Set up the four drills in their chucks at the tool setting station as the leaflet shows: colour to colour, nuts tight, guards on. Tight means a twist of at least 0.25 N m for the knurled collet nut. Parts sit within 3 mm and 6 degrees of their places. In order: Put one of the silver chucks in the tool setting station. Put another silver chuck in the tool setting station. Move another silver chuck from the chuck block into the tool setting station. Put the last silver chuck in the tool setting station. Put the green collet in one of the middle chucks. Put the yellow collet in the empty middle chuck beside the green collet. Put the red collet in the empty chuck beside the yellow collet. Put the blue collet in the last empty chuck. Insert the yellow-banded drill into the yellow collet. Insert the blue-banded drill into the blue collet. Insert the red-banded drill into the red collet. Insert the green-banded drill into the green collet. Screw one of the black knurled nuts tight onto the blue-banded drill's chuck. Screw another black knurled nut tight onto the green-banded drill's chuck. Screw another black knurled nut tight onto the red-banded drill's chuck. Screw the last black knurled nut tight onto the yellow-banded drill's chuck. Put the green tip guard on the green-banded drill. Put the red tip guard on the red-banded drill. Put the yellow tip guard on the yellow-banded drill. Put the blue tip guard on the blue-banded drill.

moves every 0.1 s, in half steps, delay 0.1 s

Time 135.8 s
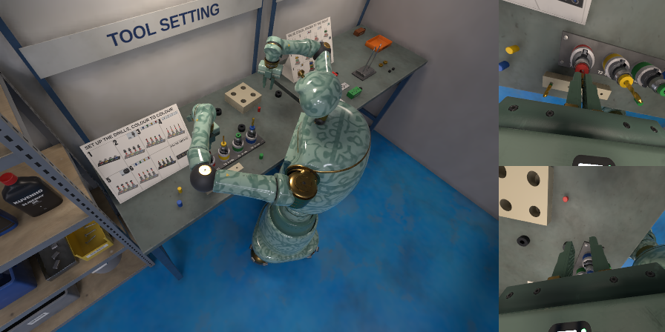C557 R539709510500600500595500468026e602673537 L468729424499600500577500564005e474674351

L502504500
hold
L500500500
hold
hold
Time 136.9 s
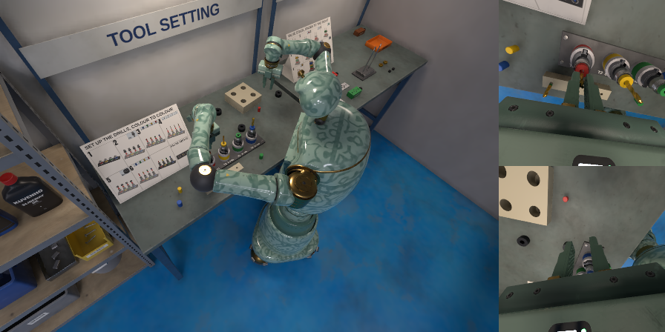C557 R539709510500600500595500468026e602673537 L468729424499600500577501564021e474674351

hold
L500498498
hold
hold
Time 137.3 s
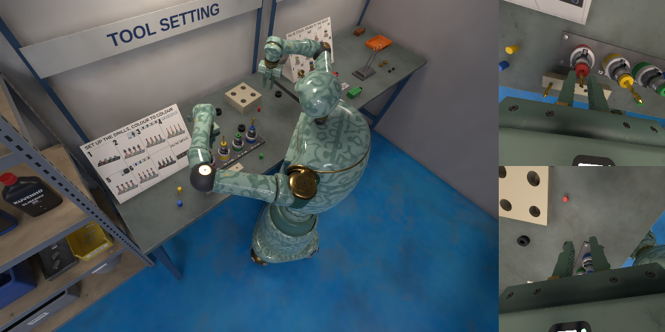C557 R539709510500600500595500468026e602673537 L468729424499600500577500564021e474674351

L500498500
L500490500
L502478500
L502464500
L501456496500500500513
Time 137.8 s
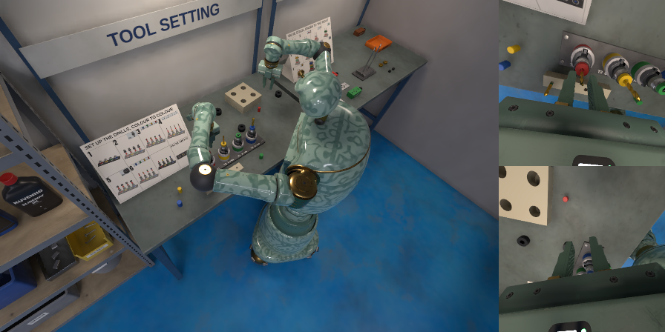C557 R539709510500600500595500468026e602673537 L468727424499600500577500564021e474672351

L503456473
L505462444
L505482417
L508506400500500498500
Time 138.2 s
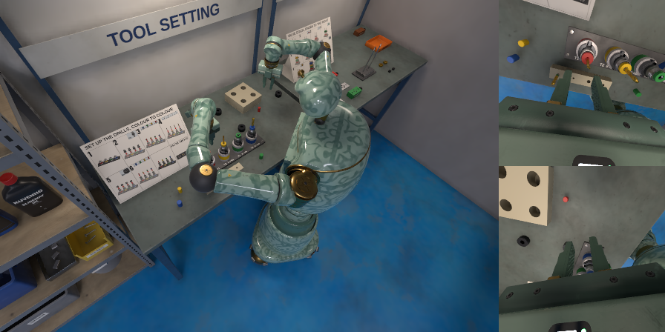C557 R539709510500600500595500468026e602673537 L468718418499600500577501564034e475666345

L508532400
L506554413
L505570438
L505572464498500498500
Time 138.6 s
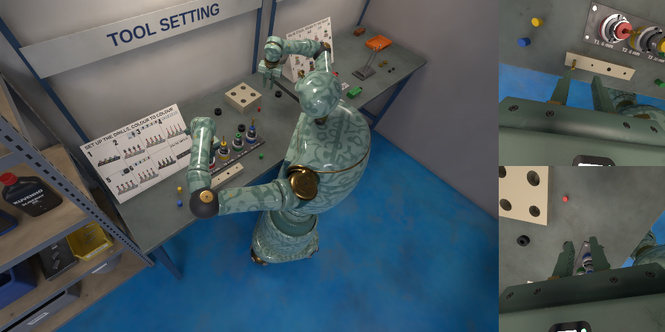C557 R539709509500600500595500468026e602673537 L469724397499600501577500564034e478671325

L503558483
L501540494
L502520498
hold
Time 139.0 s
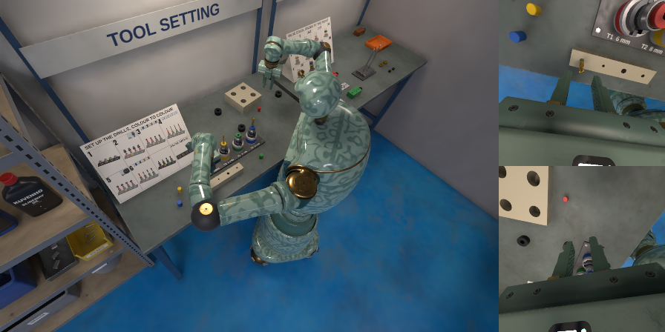C557 R539709510500600500595500468026e602673537 L470737393500600500577500564034e478679321

hold
hold
L500520500
L500540500
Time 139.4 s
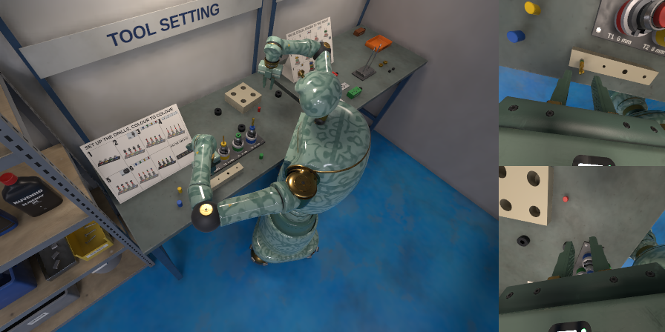C557 R539709510500600500595500468026e602673537 L470738393500600500577500564034e478679321

L502548500
L502544500e500536502
L500526500e500524502
L500508500500500502466
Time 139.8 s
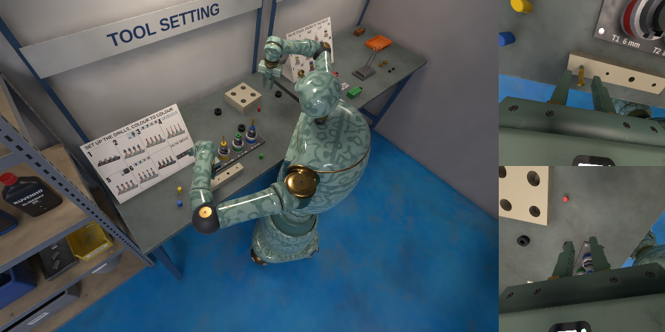C557 R539709510500600500595500468026e602673537 L470748393500600499577500564034e478685321

hold
hold
hold
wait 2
L500486500
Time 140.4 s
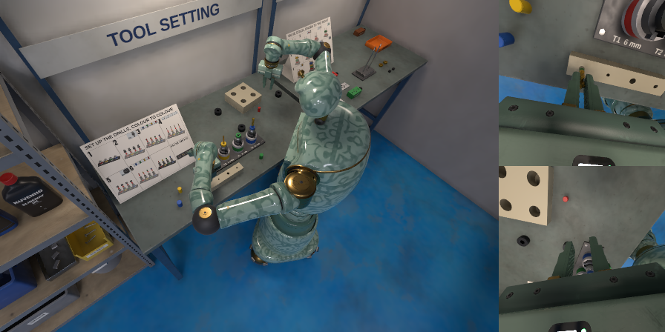C557 R539709510500600500595500468026e602673537 L470748393500600500577501564009e478686321

L500474500
L502460500
L502448502
L504426509
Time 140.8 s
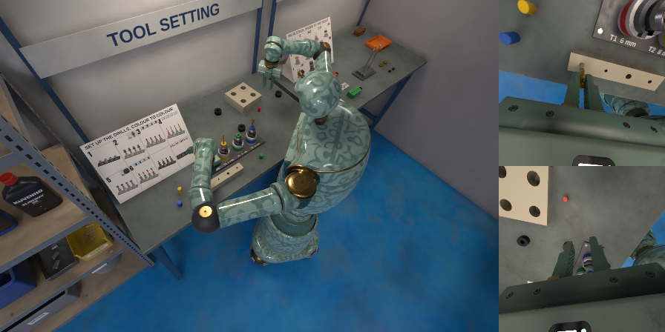C557 R539709510500600500595500468026e602673537 L470742393499600500577501564009e478683321

L510410520
L525406544500500498500
L539410568
L548426586500500500500
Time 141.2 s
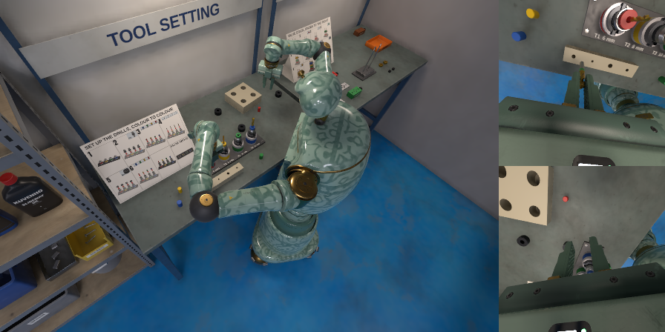C557 R539709509500600500595500468026e602673537 L474723400500600500577500564009e477671325

L555444599
L559462606
L562474610e511472610
L562482612e517484613
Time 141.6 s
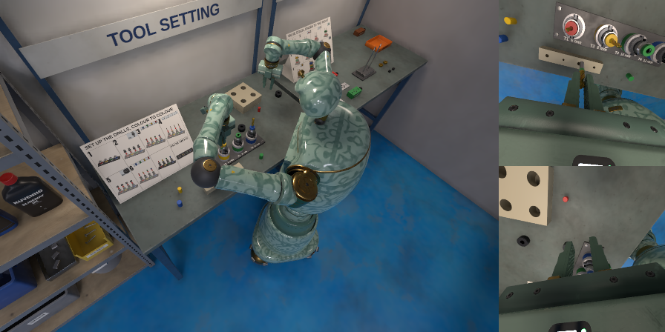C557 R539709510500600500595500468026e602673537 L486712422500600499577501564009e477659347

L562490610e525490611
L558498604e532494604
L552506593e534504593
L538516566
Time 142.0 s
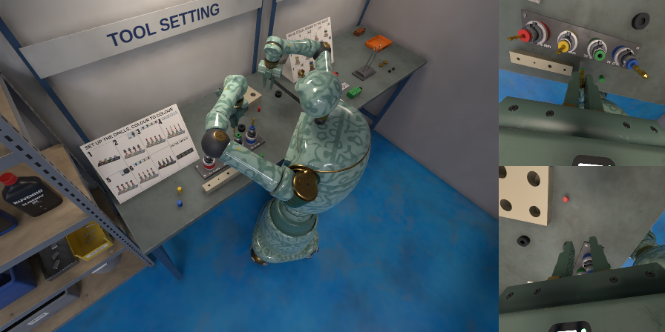C557 R539709510500600500595500468026e602672537 L499710445500600498577501564009e483655372

L520522537
L507516515
hold
hold
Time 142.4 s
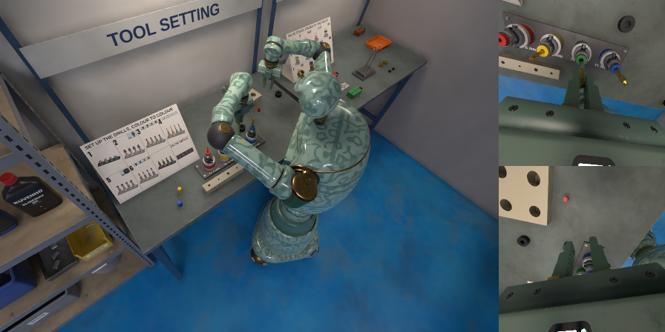C557 R539709510500600500595500468026e602673537 L503714452500600499577500564009e487658382

hold
L500502498
L502506498
L502508498
L502510498502500502500
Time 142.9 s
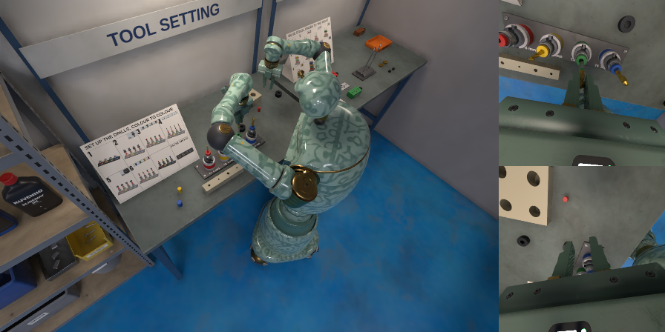C557 R539709510500600500595500468026e602673537 L503714452500600500577500564009e486659382

L500510498
L500508498500500500500
L500506498
L500504500
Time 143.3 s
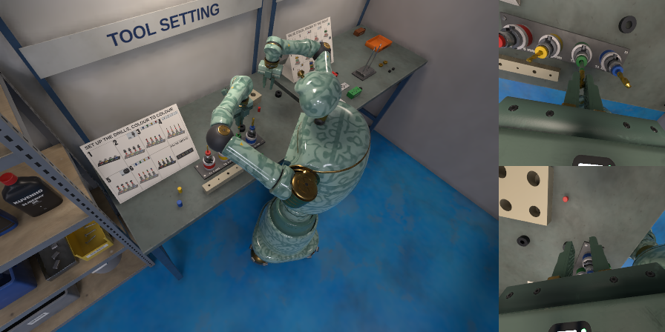C557 R539709510500600500595500468026e602673537 L503717452500600500577500564009e486660381

L502502500
L502502500
L500504500
hold
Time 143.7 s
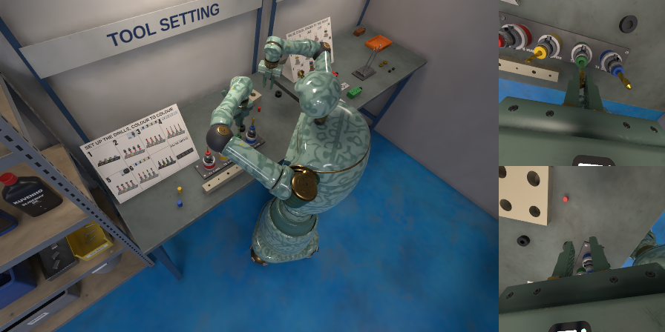C557 R539709510500600500595500468026e602673537 L503718452500600500577500564009e485660382

L502504498
L502508498
L500510500
L500510500
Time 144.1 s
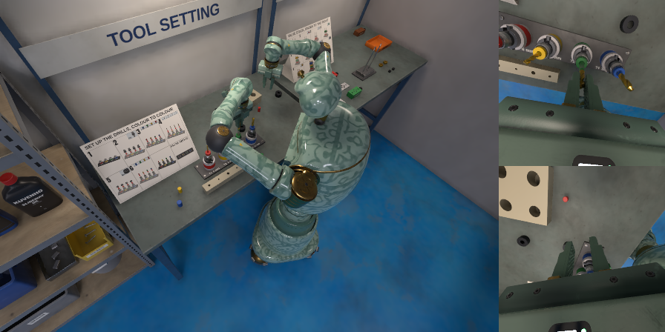C557 R539709510500600500595500468026e602673537 L503719452500600500577500564009e485661382

L502510500
L502510500
L502510500
L502510498
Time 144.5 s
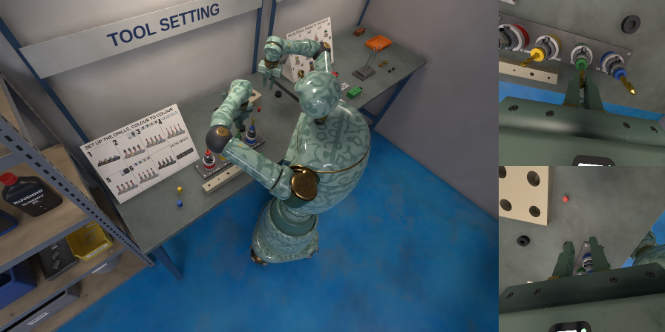C557 R539709510500600500595500468026e602673537 L503722452500600500577500564009e485663382

L500510498
L500510500
L500508500
L500508500
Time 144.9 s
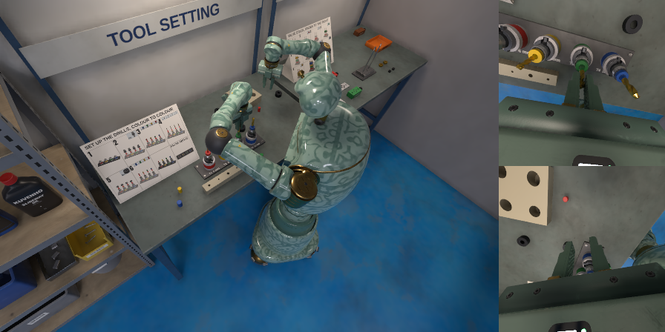C557 R539709510500600500595500468026e602673537 L503724452500600500577500564009e484664382

L502506498
L502504498
L500502500
L500502500
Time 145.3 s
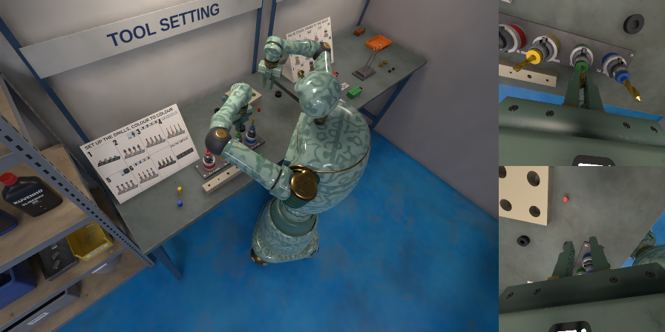C557 R539709510500600500595500468026e602673537 L503726452500600500577500564009e484665382

L502504500
hold
L500502500
L500504500
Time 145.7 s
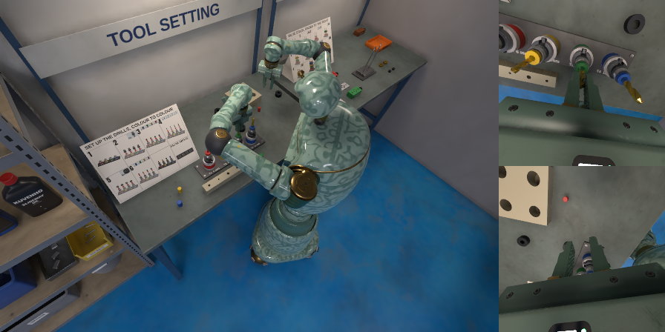C557 R539709510500600500595500468026e602673537 L503727452500600500577500564009e484666382

hold
L500500500
hold
hold
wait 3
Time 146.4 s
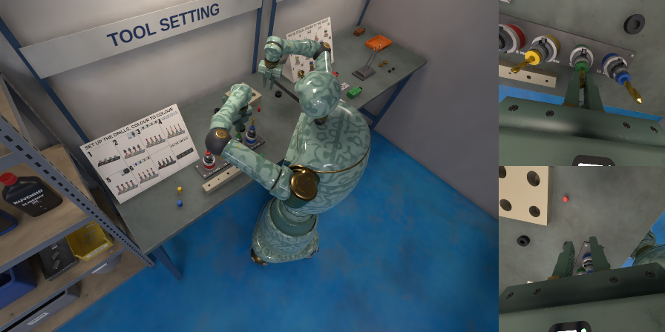C557 R539709510500600500595500468026e602673537 L503727452500600500577500564009e484666382

L500500500500500500515
hold
hold
L502498498
hold
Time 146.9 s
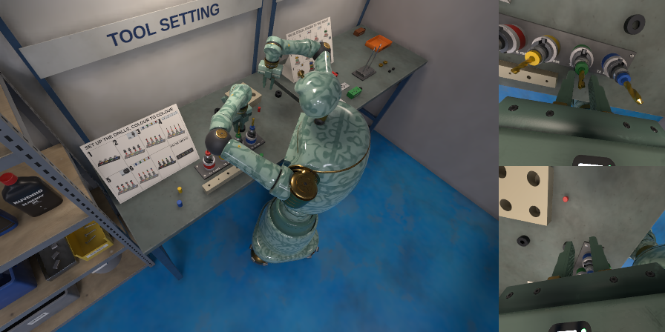C557 R539709510500600500595500468026e602673537 L503727452500600500577500564024e484666382

hold
L500498500
L500490500
R498498498500500500540 L502478500
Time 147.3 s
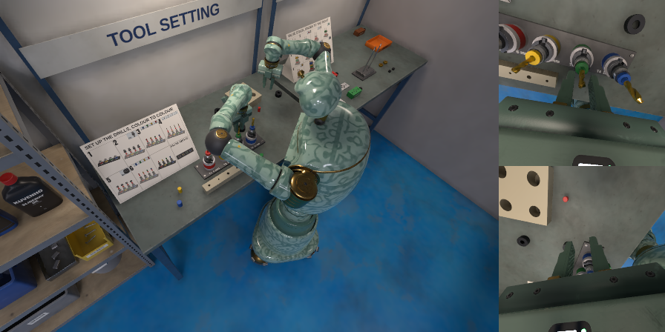C557 R539709510500600500595500468026e602673537 L503726452500600500577500564024e484666382

R487500488500498500500 L502466500
R471502477500494500500 L499458494
R448508466500488500500 L490454463
R431518453500484500500 L481456430
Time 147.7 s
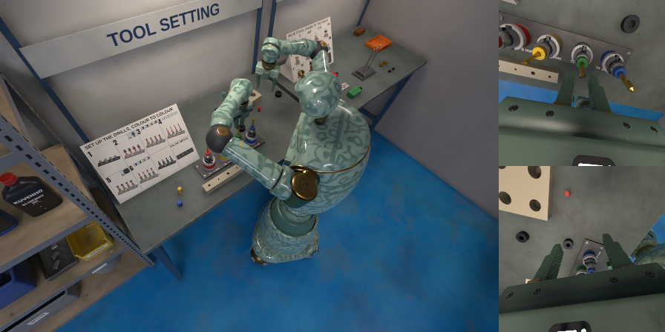C557 R534710507500600500596500471066e598672537 L503719451500600500577500564024e485661381

R423536442500478500500 L473466401500498500500
R421556445500474502500 L470476384
R431578453500474502500 L470484377498498498500e477498378
R445594460500474502500 L470488377498498498500
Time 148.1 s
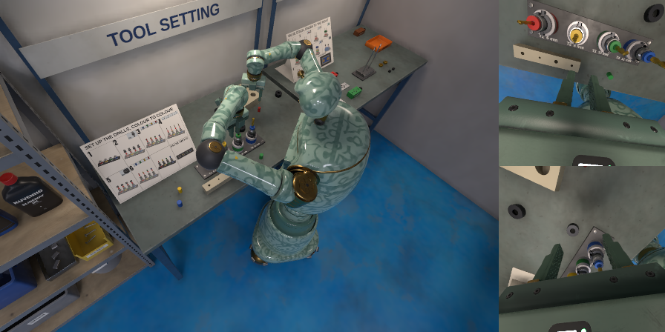C557 R517719495501600500599499488066e579670535 L497712429499600501576500565024e480655361

R459604472498472502500 L468492376498496498500
R472608481498472502500 L470494375
R483604489500476502500 L472494375
R493594493500482502500 L470496375498498500500
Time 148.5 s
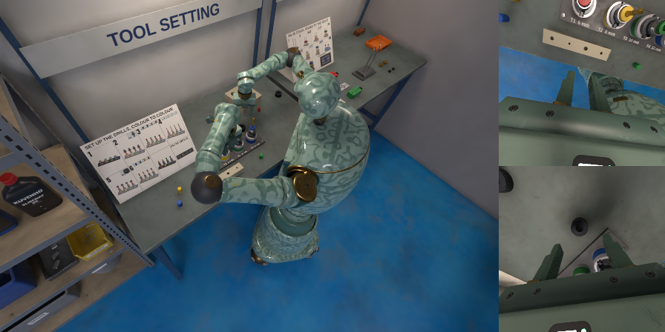C557 R509742489501600500600499508066e567679532 L490710402500600501575499566024e479657333

R497572496500488502500 L468498376498496498500
R500548500500494502500 L470498375
R502524502 L470498375496498501500
R502506500500498500500 L470498375496498501500
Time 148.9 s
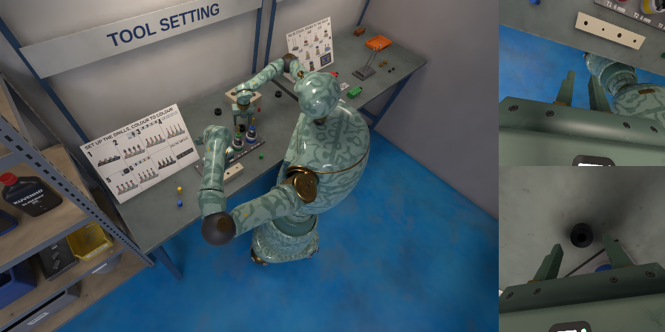C557 R508756489501600500599499516066e564687531 L483709375500600501574499568024e488662306

L472500383498498498500
L474500395498498498500
L479500421
L487500448
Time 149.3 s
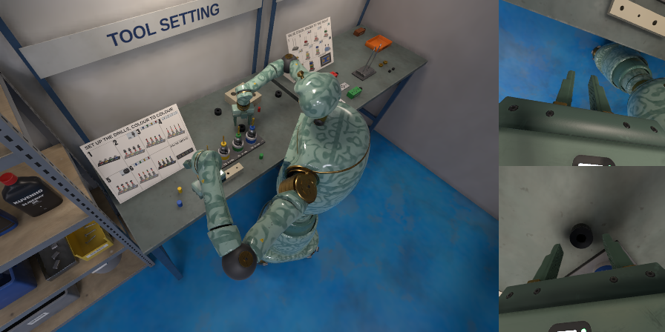C557 R508756489500600500599499517066e564687531 L477709351500600501573499569024e503671287

L494500473
hold
L500500498
hold
R502502500
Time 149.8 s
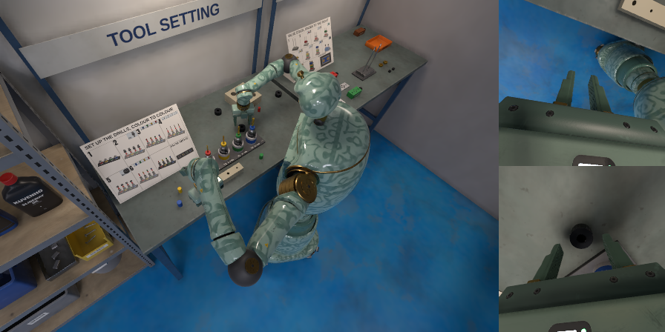C557 R508756489500600500599500517066e564687531 L475709346500600500573500569024e507673283

R500516500
R500532500498500502500
R500538500
R500534500
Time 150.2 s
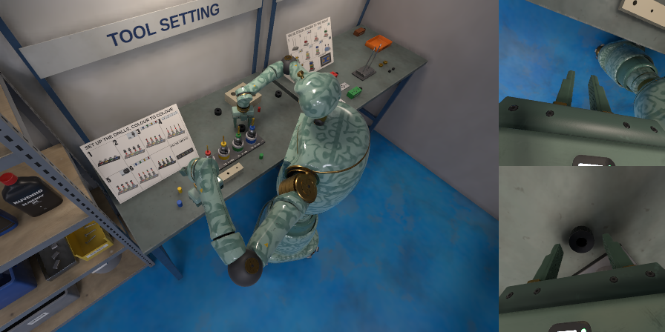C557 R508761489500600500599500517066e564689531 L475709346500600500573500569024e507673283

R500522500
R500506500500500500460
R502500500500500500460
R502500500500500500460
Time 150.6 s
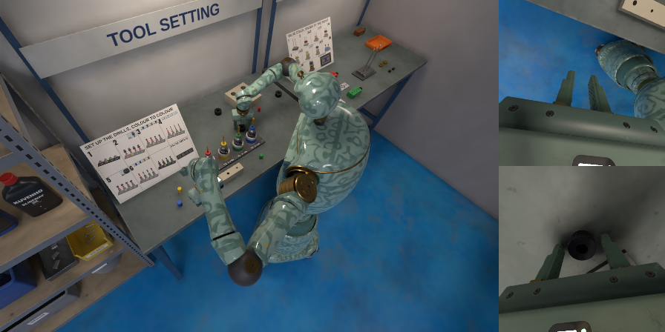C557 R508765489500600500599500517045e564692531 L475709346500600500573500569024e507673283

R502500500500500500490
R502500500500500500490
R500500500500500500490
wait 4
R502482500
R502464500
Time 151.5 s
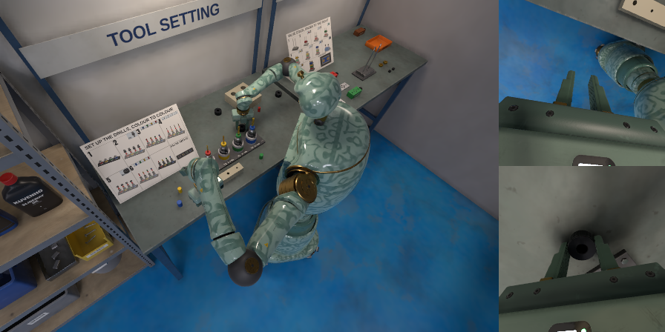C557 R508765489500600500599500517041e564692531 L475709346500600500573500569024e507673283

R500444500
R500432500
R500428500
R500428500
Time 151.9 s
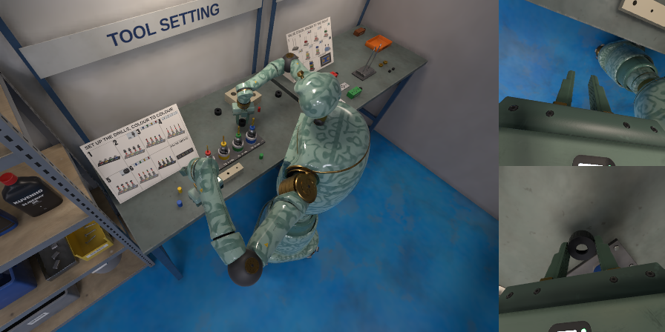C557 R508752489499600500599501517041e565686532 L475709346500600500573500569024e507673283

R502426500
R502426500500496500500
R502426498500474500500
R503424495500450500500
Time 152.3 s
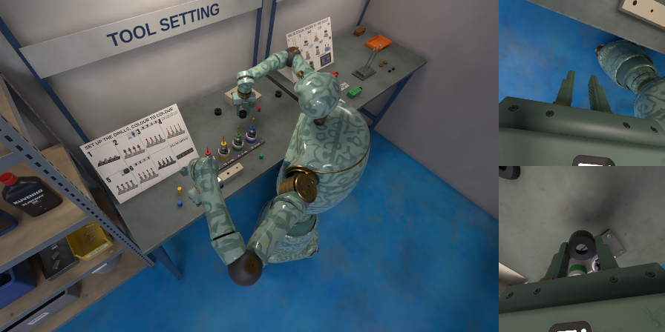C557 R508736489499600500598501521041e566679532 L475709346500600500573500569024e507673283

R504420491500432500500
R509422484502424498500
R515430472502422498500
R521440463500420500500
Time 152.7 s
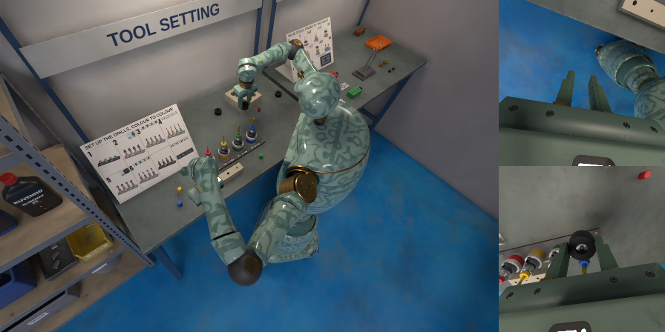C557 R510719486500600500574500567041e566668531 L475709346500600500573500569024e507673283

R528456449500420500500
R534474438500420500500
R535490433500426500500
R534502436500436498500
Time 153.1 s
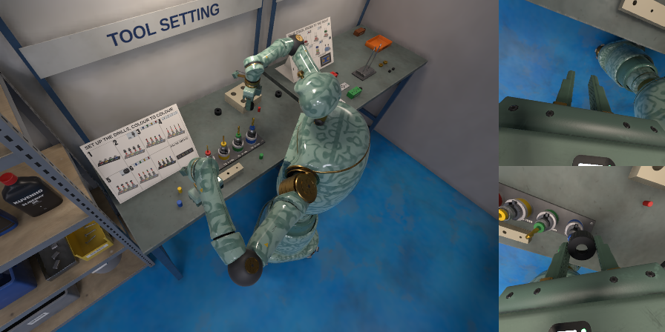C557 R516711474499600500522500597041e565661528 L475709346500600500573500569024e507673283

R525514454500456498500
R513522475500478500500
R506516491498492500500
hold
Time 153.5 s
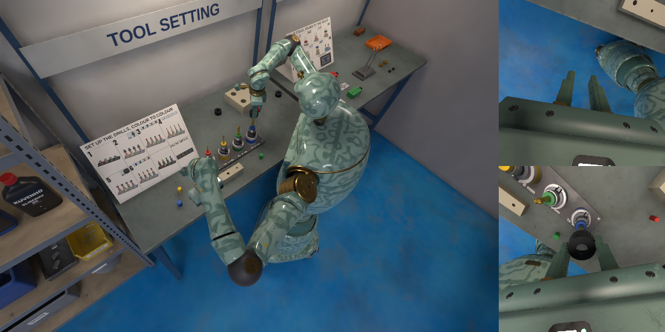C557 R521714466500600500494500600041e560661526 L475709346500600500573500569024e507673283

R500500500
hold
hold
hold
R502514500
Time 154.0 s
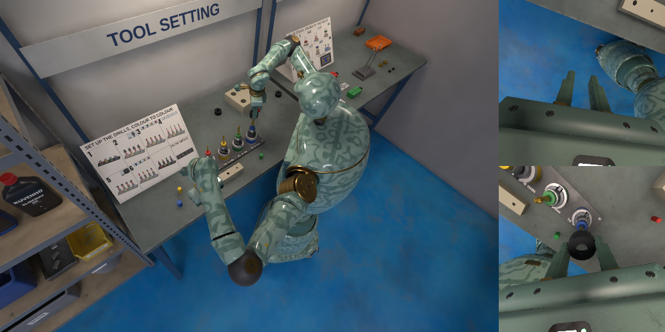C557 R520715466500600499494501600041e560661526 L475709346500600500573500569024e507673283

R502532500502500500500
R500542500
R498548500
R502550500
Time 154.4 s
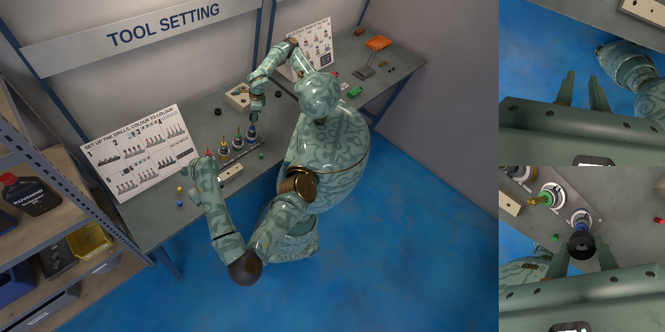C557 R520721466500600500494500600041e559664526 L475709346500600500573500569024e507673283

R502548500
R500542500
R500534500
R502518500
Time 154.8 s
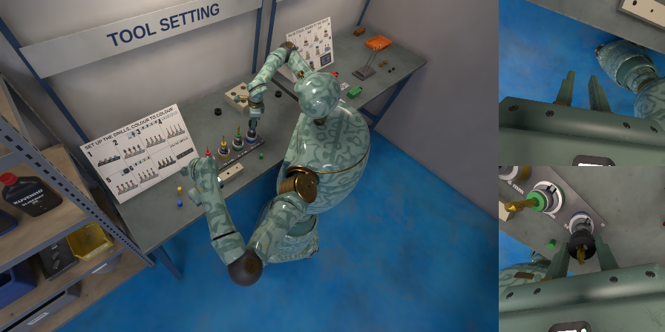C557 R520732466500600500494500600041e557670527 L475709346500600500573500569024e507673283

hold
hold
hold
R500502500
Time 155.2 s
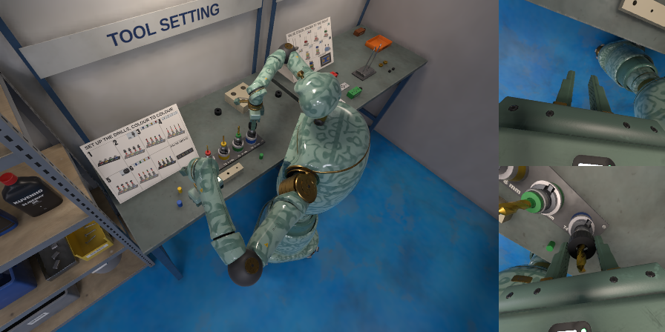C557 R520734466500600500494500600041e557671527 L475709346500600500573500569024e507673283

R502506500
R502506500
R500504500
R500504500
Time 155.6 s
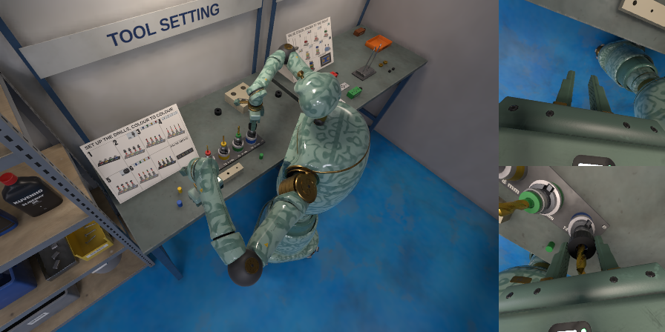C557 R521735466500600500494500600041e557672527 L475709346500600500573500569024e507673283

hold
R502502500
R502502500
R500502500
